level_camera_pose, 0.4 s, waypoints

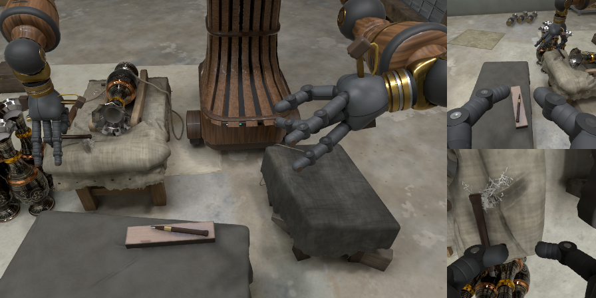R -427 572 652, 1 100 0, 5 0 -100, 26, tips 0 -22 129, 23 101 131, 0 21 131, -23 102 129. L 98 315 418, -95 32 8, 11 8 99, 26, tips 0 23 145, 23 -102 129, 0 -21 147, -23 -102 129. Camera 684, 0 68 73, 100 0 0
R393643413501600500505500400026t500500500i500500500m500500500r500500500 L524579354405532508511508599026t500500500i500500500m500500500r500500500

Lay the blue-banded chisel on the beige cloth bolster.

R398635393500600500505500400025i500502498r500500501 Li500501500
